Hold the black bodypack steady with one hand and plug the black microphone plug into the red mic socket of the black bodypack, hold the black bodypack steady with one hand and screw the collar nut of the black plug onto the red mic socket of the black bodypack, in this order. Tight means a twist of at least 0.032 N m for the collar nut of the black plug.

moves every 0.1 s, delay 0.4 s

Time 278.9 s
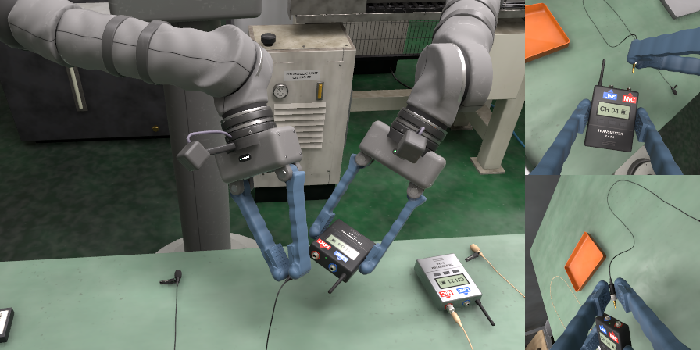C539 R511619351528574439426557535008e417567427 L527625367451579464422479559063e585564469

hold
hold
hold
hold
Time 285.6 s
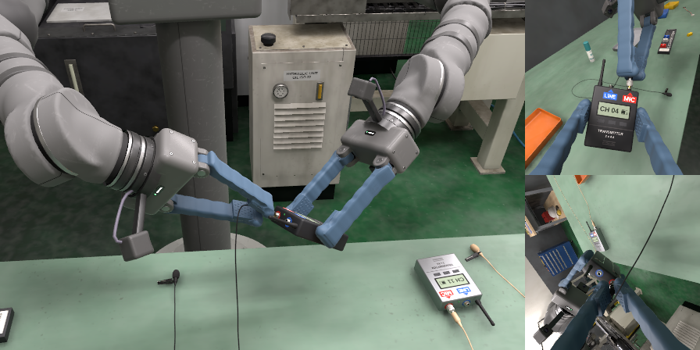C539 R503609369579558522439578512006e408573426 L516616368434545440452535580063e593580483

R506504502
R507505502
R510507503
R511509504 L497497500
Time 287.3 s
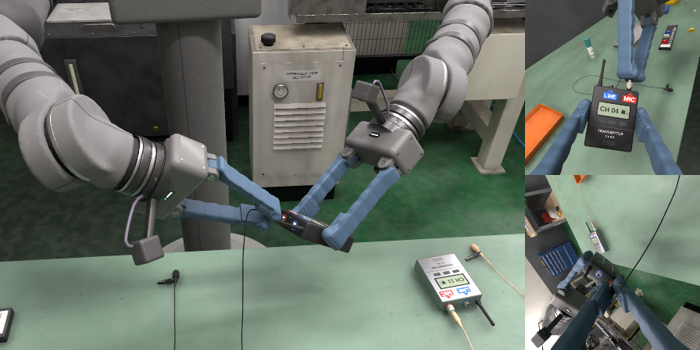C539 R505611370579558522439578512005e410574426 L518617369435547440452535580063e594579484

hold
hold
hold
hold
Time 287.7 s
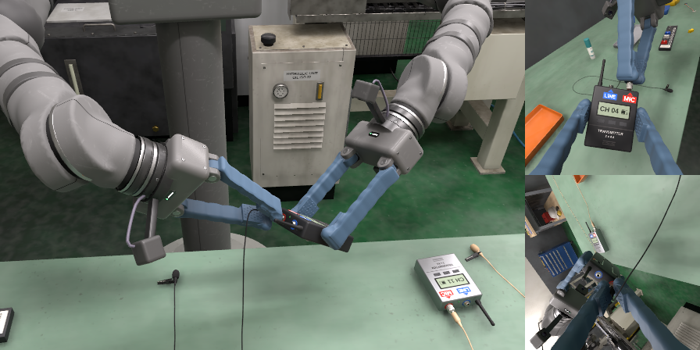C539 R506612370579558522439578512005e410574426 L518617368435547440452535580063e594579483

R499499501
R494495500500499500510
R493494499
hold
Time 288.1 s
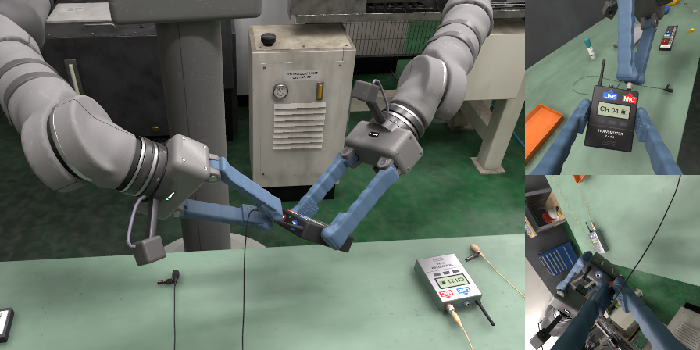C539 R506612370579558522439578512005e410574426 L518617368435547440452535580063e594579483

hold
hold
hold
R500500500497498499500
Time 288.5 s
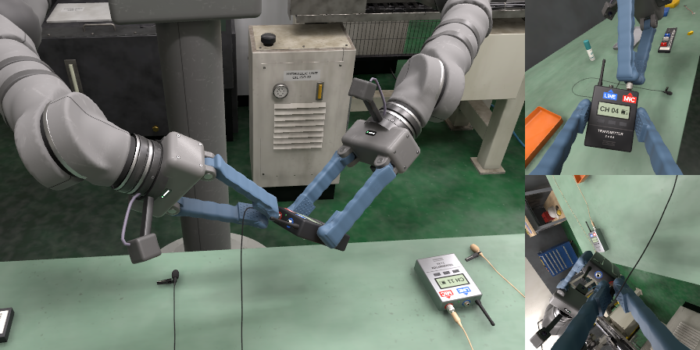C539 R504610370579558522439578512005e409573426 L516616368434546440452535580063e594579483

R502501501484488496500
R503503501468477491500
R505504502457468488500
R505504502452465486500
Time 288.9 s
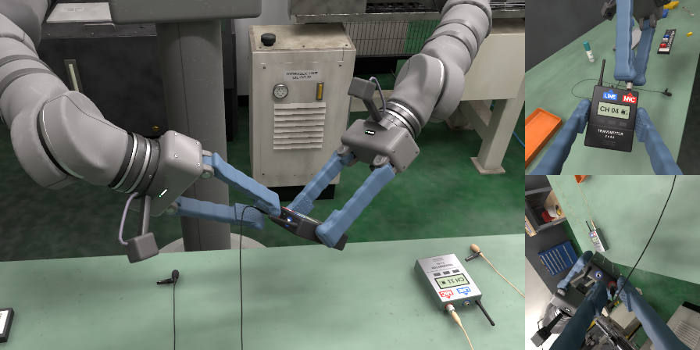C539 R504610369579558522439578512016e409573426 L516616368434545440452535580063e593580483

R504503501451464486500
R502502500451464486500
R501500500451464486500
R500500500454466486491
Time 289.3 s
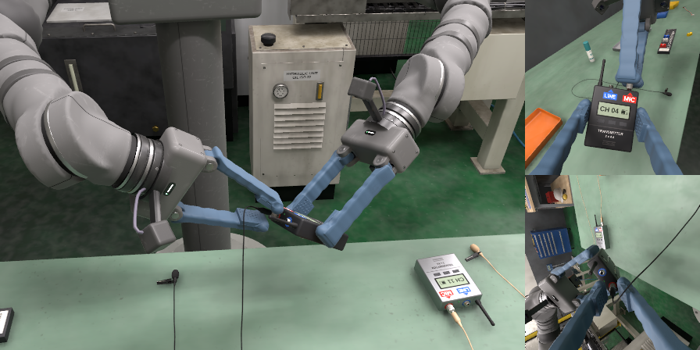C539 R505611370578558522447581476016e409573426 L516616368434545440452535580063e594580483

R500500500467475490500
R500500500
hold
hold
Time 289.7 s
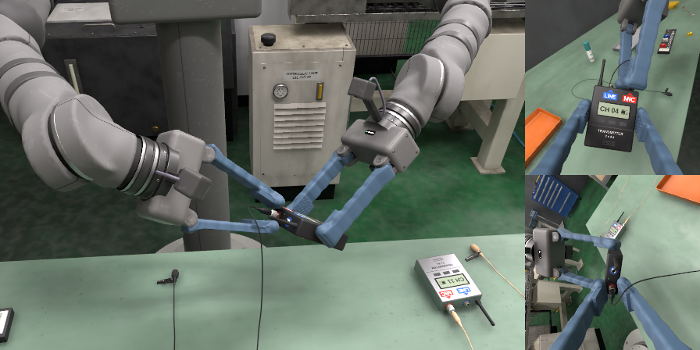C539 R506612370578558522481556419016e410574426 L516616368434545440452535580063e594580483

R500500500499500500500
R500500500502502501500
R500500500516512505500
R500500500533524509500
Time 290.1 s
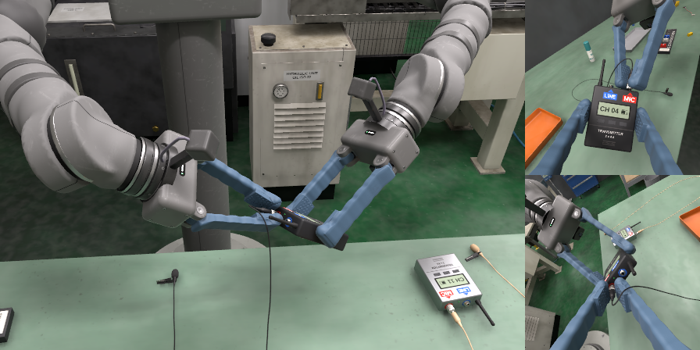C539 R506612370579558522504531405009e411574427 L516616368434545440452535580063e594580483

R500500500545533513500
R500500500550537514500
R500499500550538515500
R500499500551538515500
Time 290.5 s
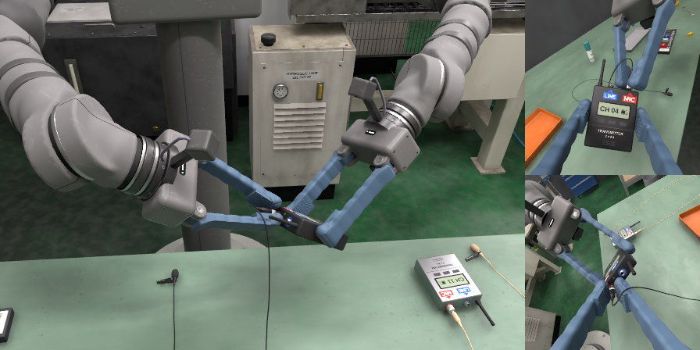C539 R506612370578558522501535406008e410574426 L516616368434545440452535580063e594580483

R500500499551537515500
R500500499551538514500
R500500499551538515500
R499500500550538515500
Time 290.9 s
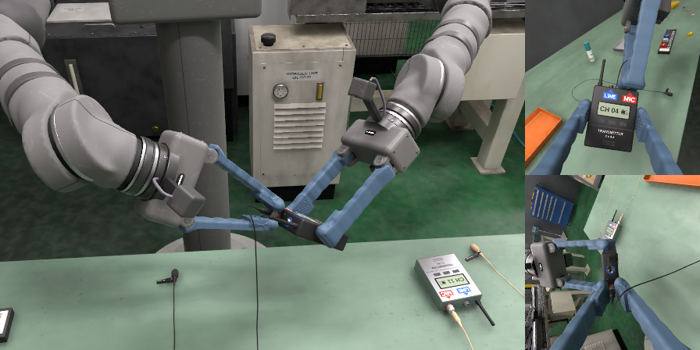C539 R506612370579558522461574445008e410574426 L516616368434545440452535580063e594580483

R500500500551537515500
R500500500551537515500
R500500499551538515500
R500500500551538515500
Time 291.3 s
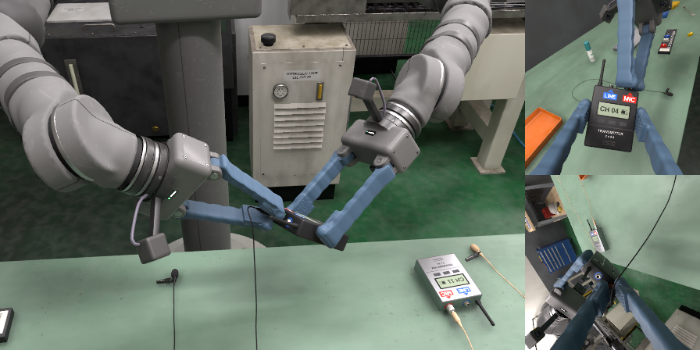C539 R506611370579558522439577516008e410573426 L516616368434545440451535580063e593580483

R499500500550538515500
R499500500551538514500
R499500500551537514500e501502500
R500500500551537514500e502502501
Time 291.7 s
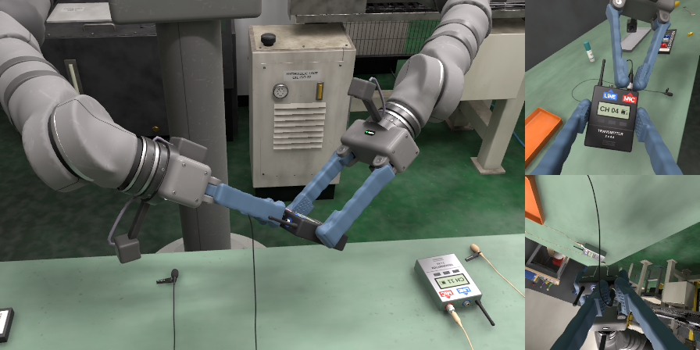C539 R506611370578558523450538578008e410573426 L516616368434546440452535580063e593580483

R500500500551537515500e502501500
R500500500551537515500
R500500500551538515500
R500500500548536514500
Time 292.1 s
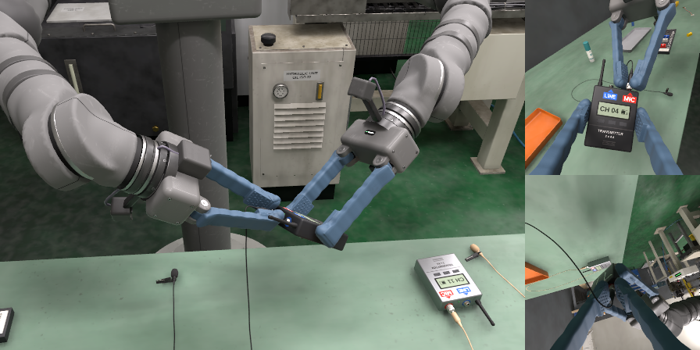C539 R506611370579558522489478597008e409573426 L516616368434545440452535580063e593580483

R499500500534525510500
R499500500519513505500
hold
hold
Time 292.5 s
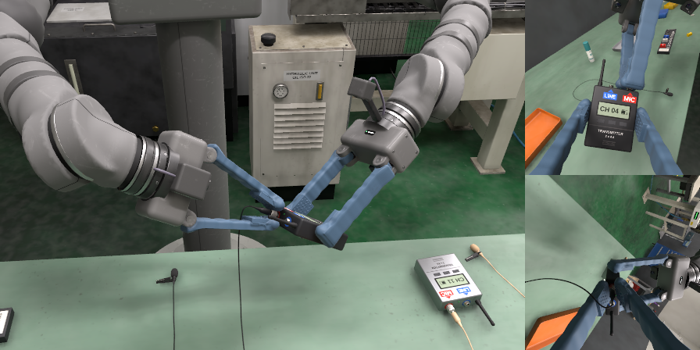C539 R506611370579558522534430562008e410573426 L516616368434545440452535580063e593580483

hold
hold
hold
R500500500499500500506
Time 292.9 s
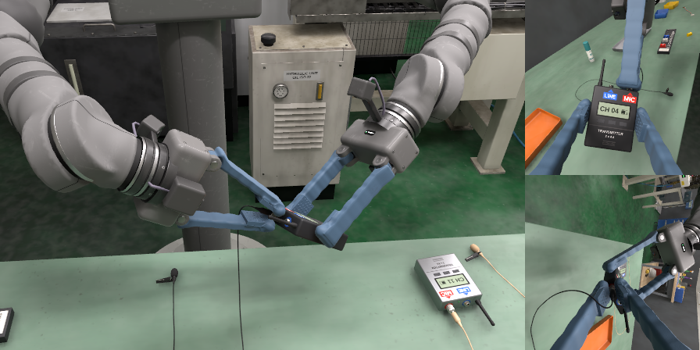C539 R506612370579558522551419529008e410573426 L516616368434546440452535580063e593580483

hold
hold
hold
R500500501497498499500
R500500501482487495500
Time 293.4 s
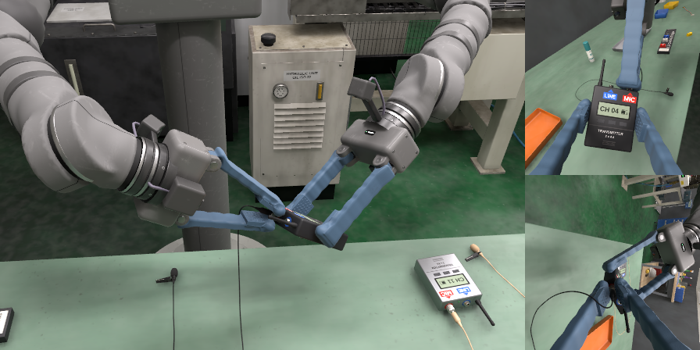C539 R506612370579558522551419529008e410573426 L516616368434545440452535580063e593580483

R500500500465474490500
R500500500452464486500
R500500500446460485500
R500499500444459484500
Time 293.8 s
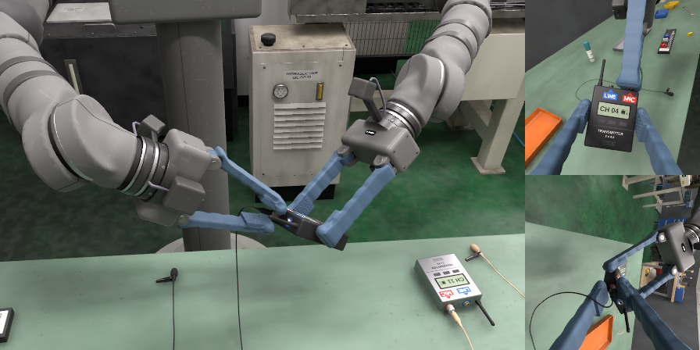C539 R506612370579558522551419530014e410573426 L516616368434545440452535580063e594580483

R500500500444459484500
R500500500444459484500
R500501500444459484500
R500500500444459484500
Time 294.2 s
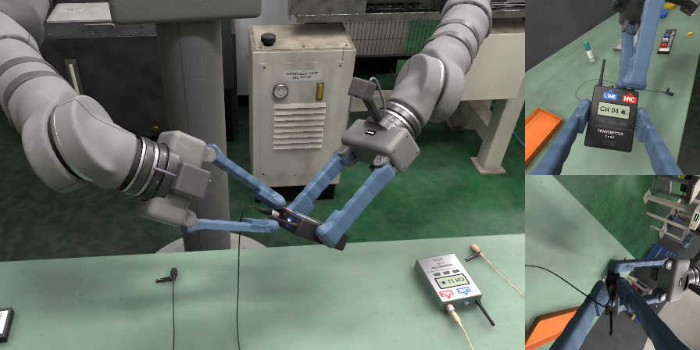C539 R506612370579558522522441577014e410573426 L516616368434546440452535580063e594580483

R500500500444459484500
R500500500445459484500
R500500500444459484500
R500500500444459484500
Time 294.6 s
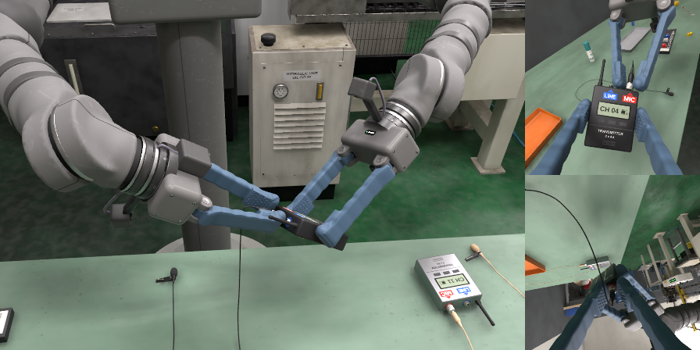C539 R506612370579558522472502596014e410573426 L516616368434545440452535580063e594580483

R500499500444459484500
R500499500444459484500
R500500500445459484500
R500500500445459484500
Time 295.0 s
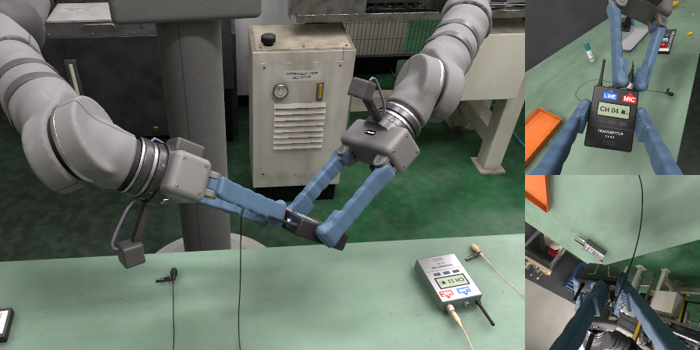C539 R506612370579558522442556560014e410573426 L516616368434545440452535580063e594580483

R500500500445459484500
R500500500444459484500
R500500500444459484500
R500500500444459484500
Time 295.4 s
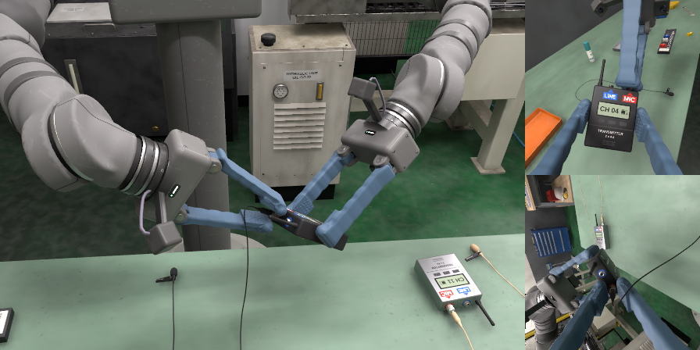C539 R506611370578558522448581473014e410573426 L516616368434545440452535580063e594580483

R500500500445459484500
R500500500445459484500
R500500500445459484500
R500500500444459484500
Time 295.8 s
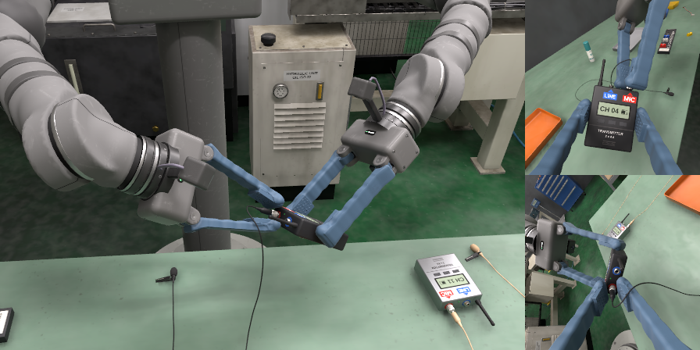C539 R506612370578558522490547413014e410573426 L516616368434545440452535580063e594580483

R500500500447461484500
R500500500462472489500
hold
hold
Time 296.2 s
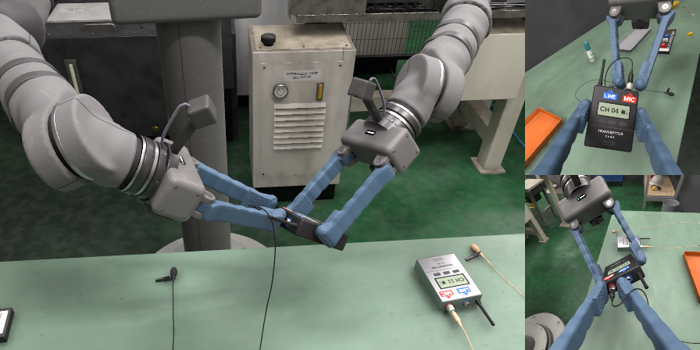C539 R506612370578558522538483409014e410574426 L516616368434545440452535580063e594580483

R500500500499499500493
R500500500
hold
hold
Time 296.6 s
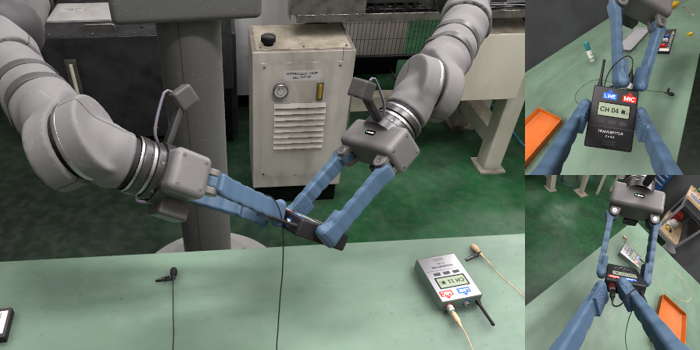C539 R506612370579558522559440446014e410574427 L516616368434545440452535580063e594580483

hold
hold
hold
hold
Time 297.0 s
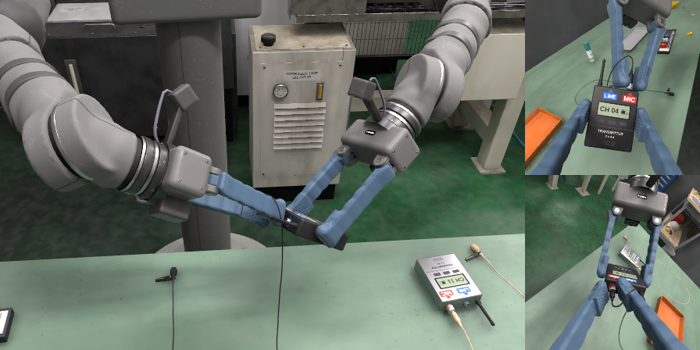C539 R506612370578558522560439448009e410574427 L516616368434545440452535580063e594580483

R500500500518513505500
R500500500536527510500
R500500500551537514500
R500500500554540516500
R500500500556541516500
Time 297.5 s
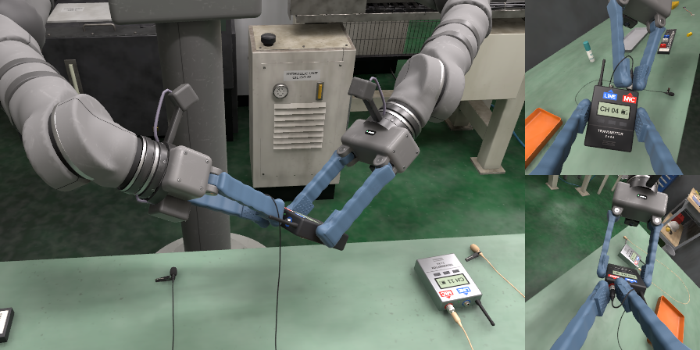C539 R506612370578558522560440447008e410574427 L516616368434545440452535580063e594580483

R500500500556541516500
R500500500556541516500
R500500500555541516500
R500499500555541516500
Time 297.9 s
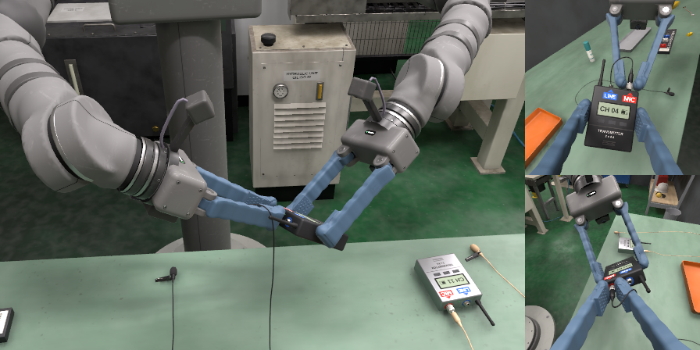C539 R506612370579558522539482410008e410574426 L516616368434546440452535580063e593580483

R500500500555541516500e499503500
R500500500556541516500
R500500500556541516500
R500500500556541517500
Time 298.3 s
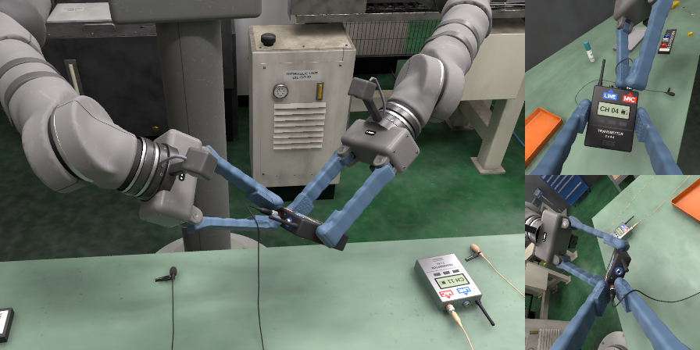C539 R506612370578558523491547412008e411573426 L516616368434545440452535580063e594580483

R500500500556541517500
R500500500556541517500
R500500500555542516500
R500500500555542516500
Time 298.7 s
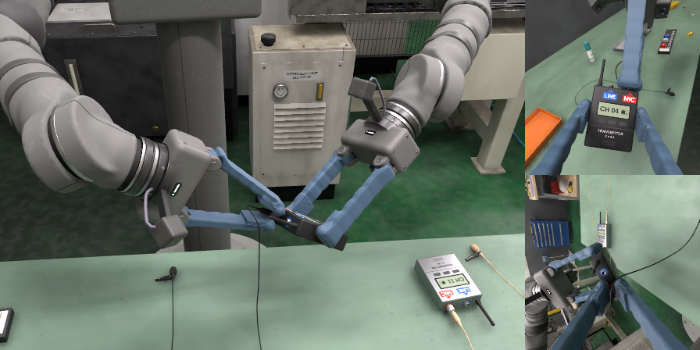C539 R506612370579557522446582481008e410574427 L516616368434545440452535580063e593580483

R500500500555541516500
R500500499556541516500
R500500499556541516500
R500500500556541516500
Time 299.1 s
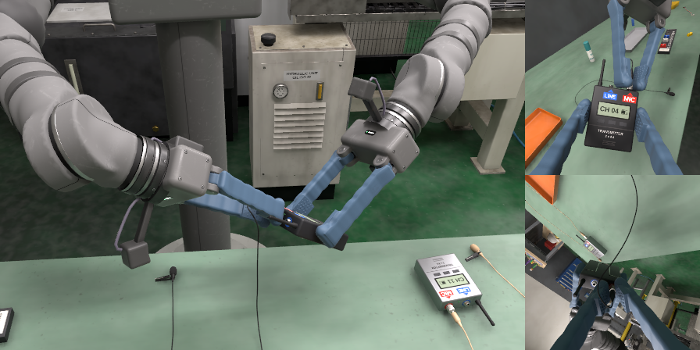C539 R506611370579558522442557558008e410573426 L516616368434545440452535580063e593580483

R499500500556541516500
R499500500556541516500
R500500500556541516500
R500500500555541516500
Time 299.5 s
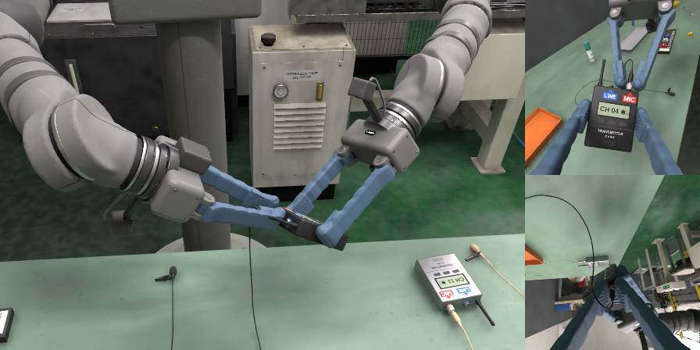C539 R506611370579558522471503596008e410573426 L516616368434546440452535580063e593580483

R500500500552539515500
R499500500538528511500
hold
hold
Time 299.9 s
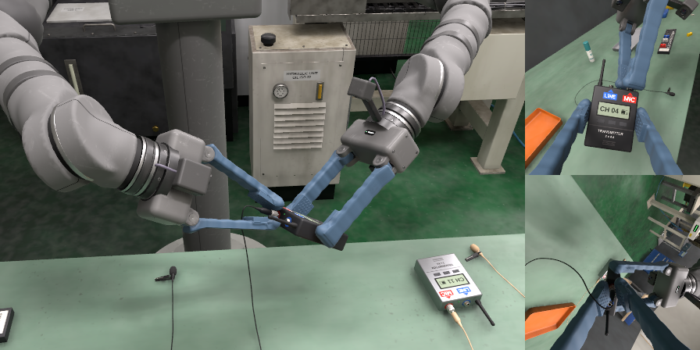C539 R506612370579558522527436572008e410572426 L516616368434546440452535580063e593580483

hold
hold
R500500500500500500506
hold
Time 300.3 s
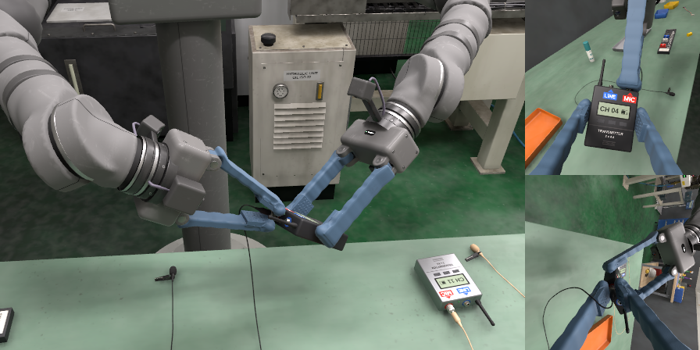C539 R506612370579558522551419530008e410572426 L516616368434545440452535580063e593580483

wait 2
R500500500497498499500
R500500500482486495500
R500500500464474490500
R500499501451464486500
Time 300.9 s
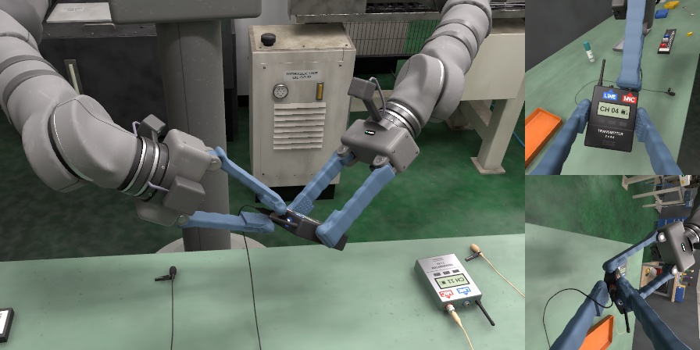C539 R506612370579558522551419529015e410572426 L516616368434546440452535580063e594580483

R500499501446460484500
R500500500445459484500
R500501500444459484500
R500501500444459484500
